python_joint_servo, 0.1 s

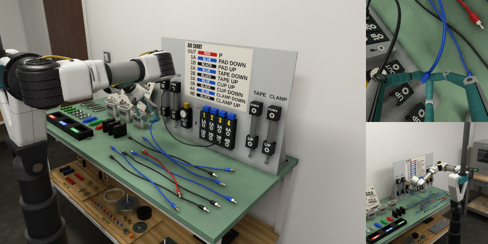R joints 91 6 -111 100 58 -89 -7, 619 58 140, 51 -26 -82, -18 90 -40, 9, tips 0 -13 199, 6 9 198, -3 8 197. Torso joints 495. Base. Camera -223 -933 668, 67 63 -38, 69 -72 1
arm.servo_j([1.589, 0.107, -1.941, 1.753, 1.010, -1.561, -0.115])
arm.gripper.move(0.009)
arm.move_thumb(0.000, -0.013, 0.199)
arm.move_index(0.006, 0.009, 0.198)
arm.move_middle(-0.003, 0.008, 0.197)
torso.move(0.495)
base.move(0.000, 0.000, 0.000)

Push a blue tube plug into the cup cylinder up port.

arm.servo_j([1.566, 0.020, -1.955, 1.534, 1.030, -1.556, -0.135])
arm.gripper.move(0.010)
arm.move_thumb(0.000, 0.008, 0.191)
arm.move_index(-0.012, -0.006, 0.188)
arm.move_middle(0.014, -0.007, 0.188)
torso.move(0.493)
